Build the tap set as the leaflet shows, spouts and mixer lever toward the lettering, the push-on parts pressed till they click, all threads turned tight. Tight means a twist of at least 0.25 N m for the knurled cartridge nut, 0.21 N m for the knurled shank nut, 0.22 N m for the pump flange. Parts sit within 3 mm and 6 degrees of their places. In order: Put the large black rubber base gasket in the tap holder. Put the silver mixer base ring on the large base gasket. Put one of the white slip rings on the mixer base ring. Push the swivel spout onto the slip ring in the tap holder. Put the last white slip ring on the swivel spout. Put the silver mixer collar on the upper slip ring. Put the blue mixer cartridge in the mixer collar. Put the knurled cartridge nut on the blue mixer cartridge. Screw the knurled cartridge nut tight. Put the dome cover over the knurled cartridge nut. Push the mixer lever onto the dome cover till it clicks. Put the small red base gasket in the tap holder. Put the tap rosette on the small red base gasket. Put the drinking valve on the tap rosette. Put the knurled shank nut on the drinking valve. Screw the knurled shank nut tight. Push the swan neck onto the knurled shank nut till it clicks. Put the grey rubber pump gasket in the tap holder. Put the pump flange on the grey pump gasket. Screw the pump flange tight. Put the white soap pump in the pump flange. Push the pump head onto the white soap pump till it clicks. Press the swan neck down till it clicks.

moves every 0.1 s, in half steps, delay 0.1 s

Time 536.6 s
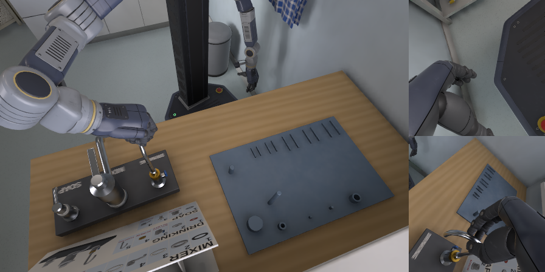C560 R463614312500600500593500538005t515536625i524556625m507556626r489543556l478542551e427582371 L561768496473587540451451572096t515512623i521394624m504394625r487393622l472396602e542641519

R500478504
R500480504
R500482504
R502488504
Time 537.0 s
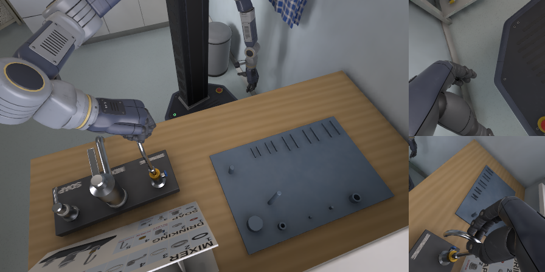C560 R462610313500600500593500538005t515536625i524556625m507556626r489543556l478542551e428580370 L561768496473587540451451572096t515512623i521394624m504394625r487393622l472396602e542641519

Re498492500
hold
hold
R502498502
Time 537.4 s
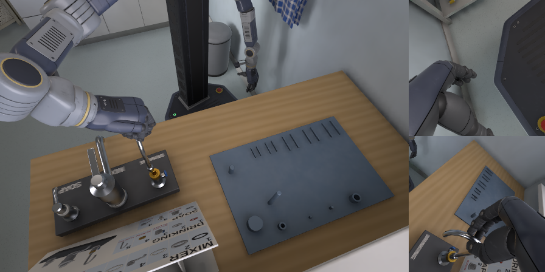C560 R463610313500600500593500538005t515536625i524556625m507556626r489543556l478542551e427579370 L561768496473587540451451572096t515512623i521394624m504394625r487393622l472396602e542641519

R504500500
R506500497
R506500499
R504498502
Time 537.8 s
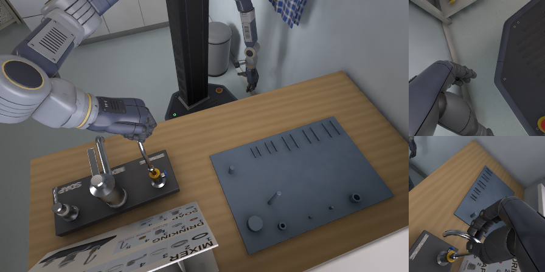C560 R464610312500600500593500538005t515536625i524556625m507556626r489543556l478542551e428578370 L561768496473587540451451572096t515512623i521394624m504394625r487393622l472396602e542641519

hold
hold
R500498502
R502500502
R502502502
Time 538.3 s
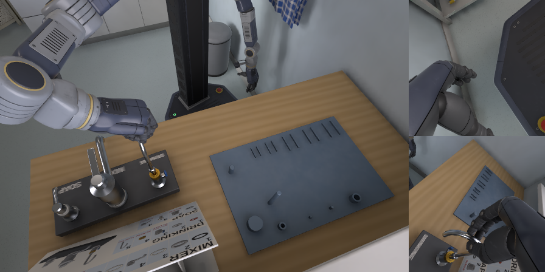C560 R464610312500600500593500538005t515536625i524556625m507556626r489543556l478542551e429578370 L561768496473587540451451572096t515512623i521394624m504394625r487393622l472396602e542641519

R502504504
R500504504
R498504504
hold
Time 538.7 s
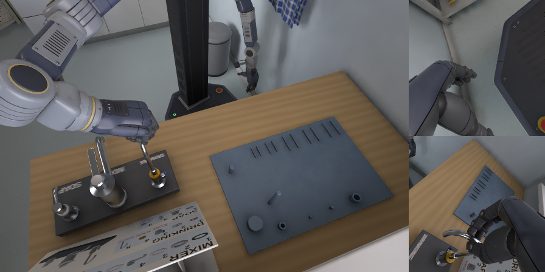C560 R464611312500600500593500538005t515536625i524556625m507556626r489543556l478542551e429579370 L561768496473587540451451572096t515512623i521394624m504394625r487393622l472396602e542641519

hold
hold
hold
hold
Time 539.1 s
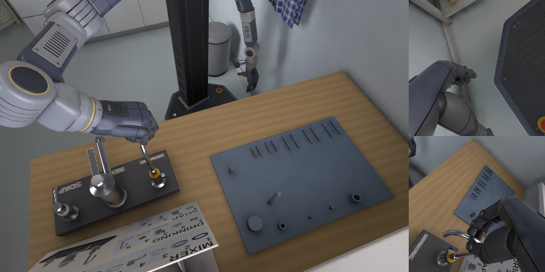C560 R464612312500600500593500538005t515536625i524556625m507556626r489543556l478542551e429579370 L561768496473587540451451572096t515512623i521394624m504394625r487393622l472396602e542641519

hold
hold
Rt501513495i499494498
hold
hold
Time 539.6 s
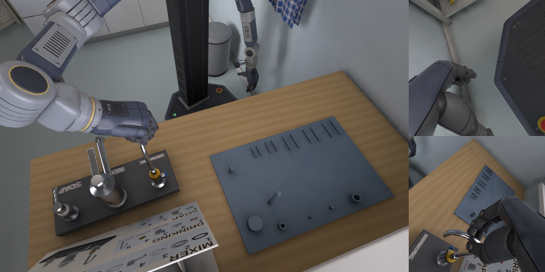C560 R464612312500600500593500538005t515536624i524556625m507556626r489543556l478542551e429579370 L561768496473587540451451572096t515512623i521394624m504394625r487393622l472396602e542641519

hold
hold
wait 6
R498502504
R497504506
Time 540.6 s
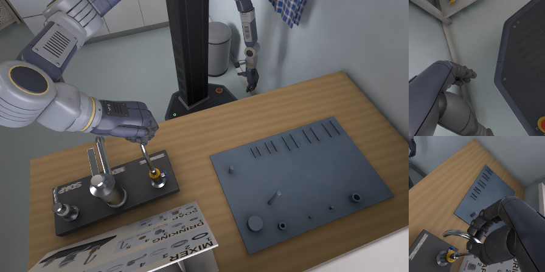C560 R464612312500600500593500538005t515536624i524556625m507556626r489543556l478542551e428580370 L561768496473587540451451572096t515512623i521394624m504394625r487393622l472396602e542641519

R497504506
R497504506
R497506506
R497504506
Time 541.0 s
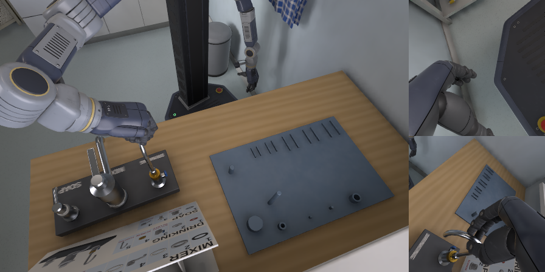C560 R463613312500600500593500538005t515536624i524556625m507556626r489543556l478542551e427581371 L561768496473587540451451572096t515512623i521394624m504394625r487393622l472396602e542641519

R498502504
hold
hold
hold
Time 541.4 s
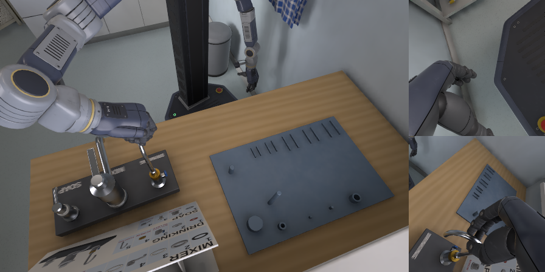C560 R463614313500600500593500538005t515536624i524556625m507556626r489543556l478542551e427581371 L561768496473587540451451572096t515512623i521394624m504394625r487393622l472396602e542641519

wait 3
Rt501510497i499495499m499494498
Rt500504499i500498500m500498499
Rt500499500i500501500m500501500
Rt500498500i500502500m500502500
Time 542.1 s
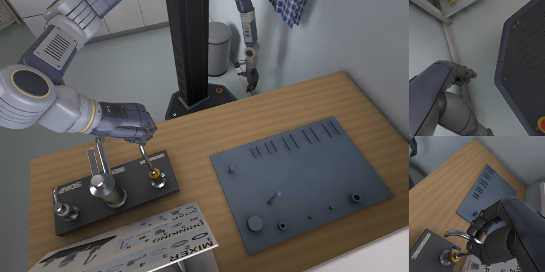C560 R463614313500600500593500538007t515535624i524557626m507556626r489543556l478542551e427581371 L561768496473587540451451572096t515512623i521394624m504394625r487393622l472396602e542641519

Rt500497500i500504500m500503500
Rt500497500i500504500m500504500
Rt500498500i500504500m500505500r500499502l500499501
Rr500499504l501497503
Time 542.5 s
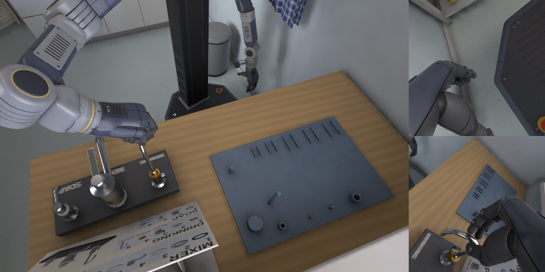C560 R463614313500600500593500538014t515532624i524561626m507560626r489542556l478542551e427581371 L561768496473587540451451572096t515512623i521394624m504394625r487393622l472396602e542641519

R500498504l501498505
Rm499500499r500499506
hold
Rr500499505l500501503
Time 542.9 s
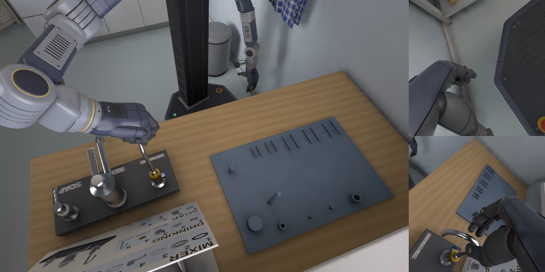C560 R463614313500600500593500538016t515531624i524563626m506563625r490541562l479539556e427581371 L561768496473587540451451572096t515512623i521394624m504394625r487393622l472396602e542641519

Rr500500502
R500494504r500500502l500500502
R499490506
R499490506l501500501
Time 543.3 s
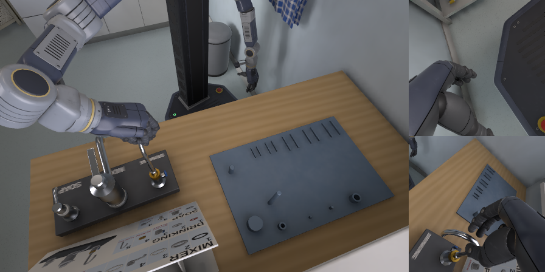C560 R462613313500600500593500538016t515531624i524563626m506563625r490540566l478540558e427581371 L561768496473587540451451572096t515512623i521394624m504394625r487393622l472396602e542641519

Rl501500501
hold
hold
Rt500505500i500493499m500496500
hold
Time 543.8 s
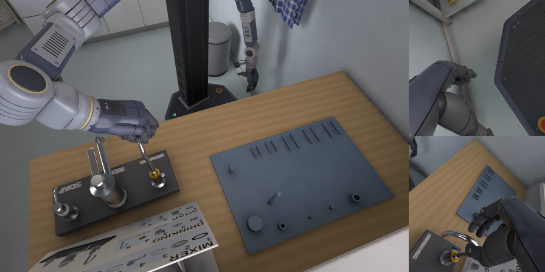C560 R462613313500600500593500538014t515532624i524561626m506562625r490540566l479540559e427581371 L561768496473587540451451572096t515512623i521394624m504394625r487393622l472396602e542641519

Rt500505500m500495500
Rt500505500i499496500m500495500
Rt500504500i500496500m500495500
Rt500505500i500496500m500495500
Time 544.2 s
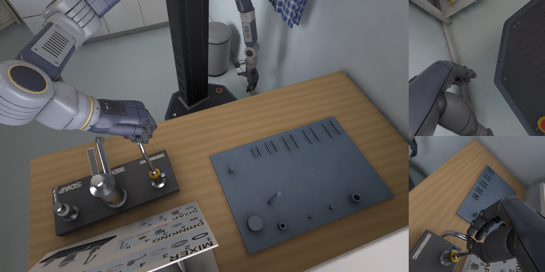C560 R462613313500600500593500538002t515538625i524554625m506555625r490540566l479540559e427581371 L561768496473587540451451572096t515512623i521394624m504394625r487393622l472396602e542641519

Rt499500500i500501500m500495500
Rt500508497i499497499m500498498r500500499
R500502502r500500498l500500499
R500510500t501509497i499495499m500497498r500500497l500500498
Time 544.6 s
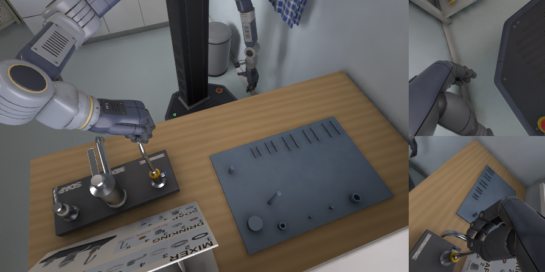C560 R462613313500600500593500538000t515542624i524553625m506553624r490540566l479540559e427581371 L561768496473587540451451572096t515512623i521394624m504394625r487393622l472396602e542641519

R500516498i499496499
R500522496500500502500
R499524494
hold
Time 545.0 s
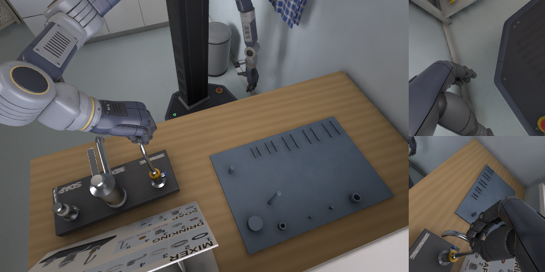C560 R463613312500600499593500538000t513542623i523552625m506553625r490540563l478540557e428581370 L561769496473587540451451572096t515512623i521394624m504394625r487393622l472396602e542641519

R494526501
hold
hold
R494514503t503504499i500498499m500497499
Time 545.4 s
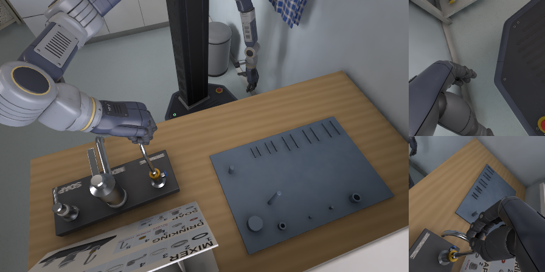C560 R463613312500600499593500538000t513542623i523552625m506553625r490540563l479540557e428581370 L561769496473587540451451572096t515512623i521394624m504394625r487393622l472396602e542641519

R495506507t502499500i500502500m500501499r500500501l500500501
R495502509t502492501i501508501m500506500r500500502l500500502
R495498509t502490501i500510501m500508500
R499500506t502489501i500509500r500500502
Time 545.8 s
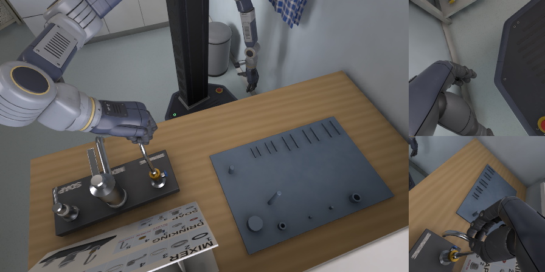C560 R462613313500600500593500538007t514536624i524558626m506559625r490540565l478539559e427581371 L561768496473587541451451572096t515512623i521394624m504394625r487393622l472396602e542641519

R502504504t501494500r500500501
R504508502t500498500i500501500
R502506500
R502502500t500501500
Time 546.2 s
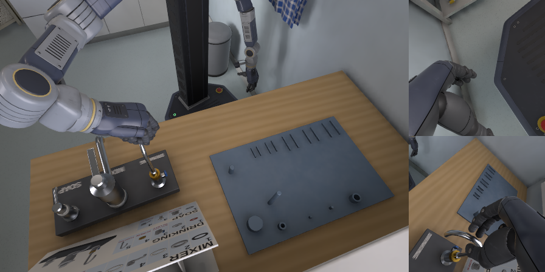C560 R463615313500600500593500538016t515531624i524562626m506562625r490540566l478540559e427582371 L561768496473587540451451572096t515512623i521394624m504394625r487393622l472396602e542641519

hold
R500498504
hold
Rt500503500i500495500m500496500
Rt500504500i500494500m500495500
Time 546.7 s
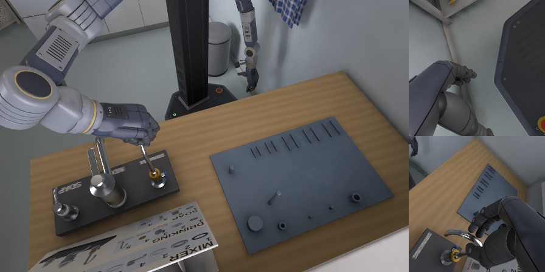C560 R463615313500600500593500538014t515532624i524561626m506561625r490540566l478540559e428582371 L561768496473587540451451572096t515512623i521394624m504394625r487393622l472396602e542641519

Ri500494500m500495500
Rt500503500i500499499m500495500
Rt500499500i500497499m500499499
Rt500505498i499495498m500498498r500500499
Rt501510497i499493498m499496497r500500497l501500498
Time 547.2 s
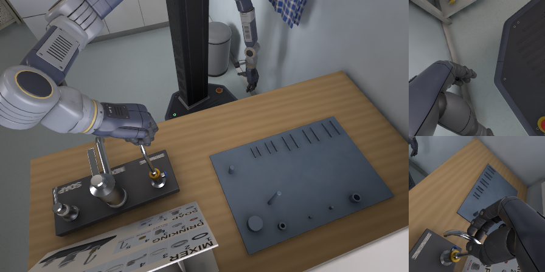C560 R463615313500600500593500538008t515535624i524557626m507557625r490540566l478540559e428582371 L561768496473587540451451572096t515512623i521394624m504394625r487393622l472396602e542641519

Rt501512496i498492497m499494497
Rr500500497l501501497
Rr500500497
Rl501500498
Rr500500497l500500498
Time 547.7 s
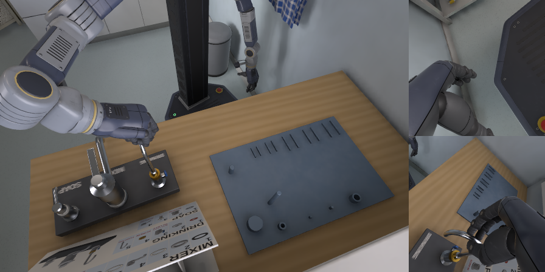C560 R463615313500600500593500538006t515536624i524557625m506557625r490540560l479540554e428582371 L561768496473587540451451572096t515512623i521394624m504394625r487393622l472396602e542641519

Rl500500498
hold
Rr500501497l500501498
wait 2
R500496502r500501499l500501498
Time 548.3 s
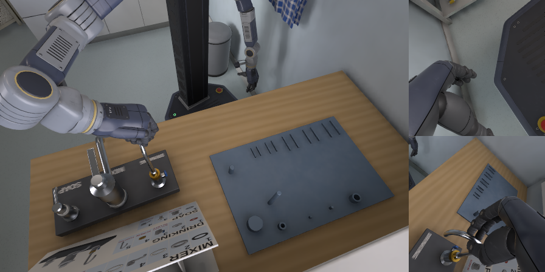C560 R463615313500600500593500538006t515536624i524557625m506557625r490541557l478541552e428582371 L561768496473587540451451572096t515512623i521394624m504394625r487393622l472396602e542641519

R500494502
hold
R500494504r500501499
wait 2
Rt500505499i499496499m500497499
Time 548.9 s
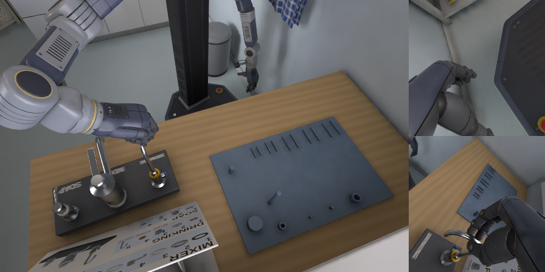C560 R463615313500600500593500538006t515536624i524557625m506557625r490542556l478542550e427582371 L561768496473587540451451572096t515512623i521394624m504394625r487393622l472396602e542641519

Rt499500500i500499500m500500501
Rt500499500i500501500m500502500
Rt500497500i500503500m500503500
Rt500496499i500504499m500504499
R500498502t500492500i500509500m500508500r500499502l500499501
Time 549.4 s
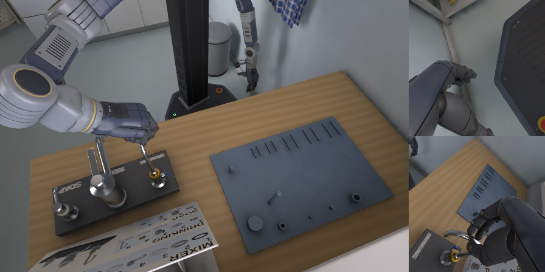C560 R463614313500600500593500538011t515534624i524559626m506559625r490542556l478542550e427582371 L561768496473587540451451572096t515512623i521394624m504394625r487393622l472396602e542641519

Rt500484501i500516500m500516500r500499504l501498505
Rt500477501i500521500m500521500r500497505l500498504
Rt500478500i500521500m500522500r500499506l501498506
hold
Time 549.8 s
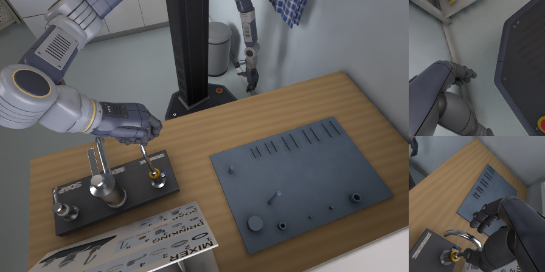C560 R463614313500600500593500538050t515514625i524579626m506579625r490540561l478540555e428582371 L561768496473587540451451572096t515512623i521394624m504394625r487393622l472396602e542641519

Rr500501503l501500504
Rr500500502l500500502
Rr500500502
hold
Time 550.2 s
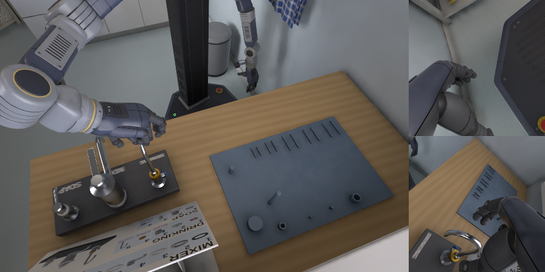C560 R463614313500600500593500538070t515504624i524589626m506589625r490540566l479539559e428582371 L561768496473587540451451572096t515512623i521394624m504394625r487393622l472396602e542641519

hold
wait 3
R500484504e498488500
R500458504e500472496
R492434505500502500500e500464498
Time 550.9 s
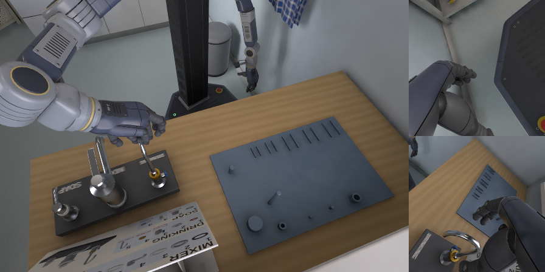C560 R463610313500600500593500538070t515504624i524589626m506589625r490540566l479539559e427579370 L561768496473587540451451572096t515512623i521394624m504394625r487393622l472396602e542641519

R480422506500508500500e494460503
R455434510500522500500
R417462516500538500500
R391488520500546498500
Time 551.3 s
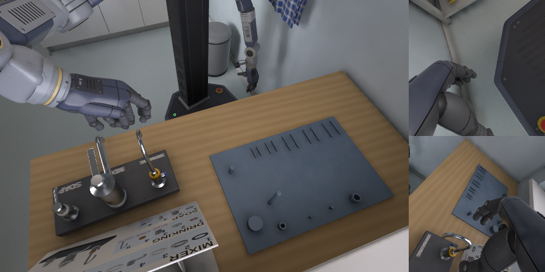C560 R452597314500600500598500522070t515504624i524589626m506589625r490540566l479539559e421573375 L561768496473587540451451572096t515512623i521394624m504394625r487393622l472396602e542641519

R383504521500550500500
R383510519500552500500e438512568
R385508519498552500500
R385508521500552502500
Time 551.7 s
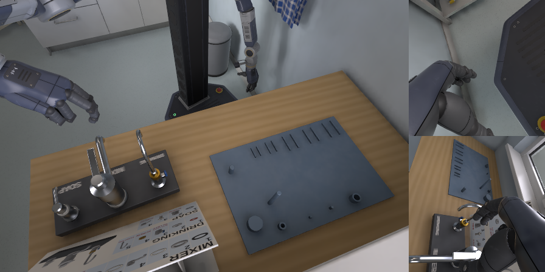C560 R426599318500600500598500482070t515504624i524589626m506589625r490540566l479539559e407576389 L561768496473587540451451572096t515512623i521394624m504394625r487393622l472396602e542640519

R385510521500552500500
R383510521500552500500
R383510521500552502500
R383508521500552502500e478494544
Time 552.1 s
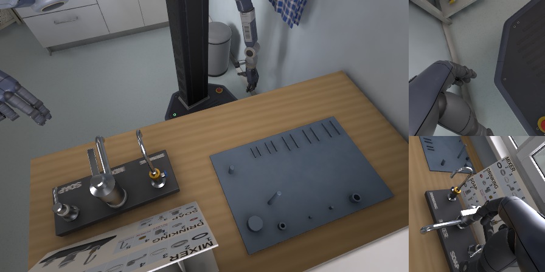C560 R400601323500600501583500444070t515504624i524589626m506589625r490540566l479539559e401578400 L561768496473587540451451572096t515512623i521394624m504394625r487393622l472396602e542641519

R385508521498552500500e479490538
R389514520498548502500e487494531
R397528518500546502500e492500519
R423538513500534502500e495506515
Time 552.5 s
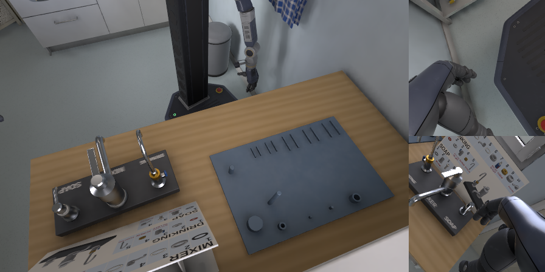C560 R375605327500600500556500417070t515504624i524589626m506589625r490540566l479539559e397576407 L561768496473587540451451572096t515512623i521394624m504394625r487393622l472396602e542641519

R461546508500518502500
R488536503
R500516500
hold
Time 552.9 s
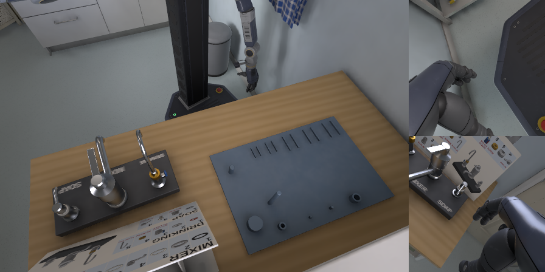C560 R369613328500600500549500413070t515504624i524589626m506589625r490540566l479539559e397579408 L561768496473587540451451572096t515512623i521394624m504394625r487393622l472396602e542641519

hold
hold
R502498502500502500500
hold
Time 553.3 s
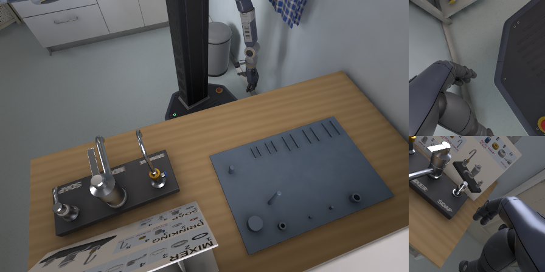C560 R369613328500600501549501413070t515504624i524589626m506589625r490540566l479539559e397579408 L561768496473587540451451572096t515512623i521394624m504394625r487393622l472396602e542641519

hold
hold
hold
hold
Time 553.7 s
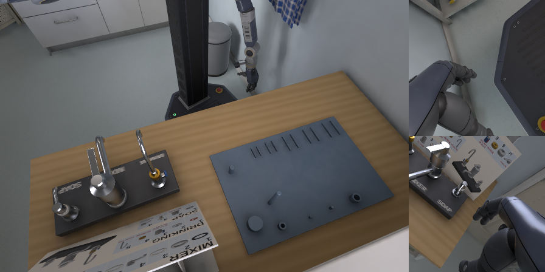C560 R369613328500600500549500413070t515504624i524589626m506589625r490540566l479539559e397580408 L561768496473587540451451572096t515512623i521394624m504394625r487393622l472396602e542641519

hold
hold
hold
hold
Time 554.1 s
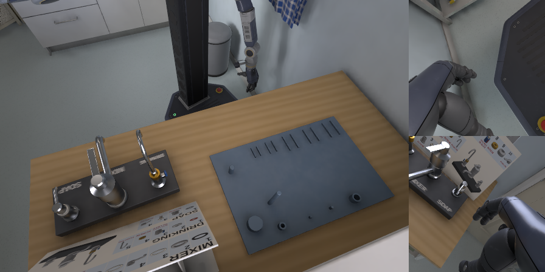C560 R369613328500600500549500413070t515504624i524589626m506589625r490540566l479539559e397580408 L561768496473587540451451572096t515512623i521394624m504394625r487393622l472396602e542641519

done
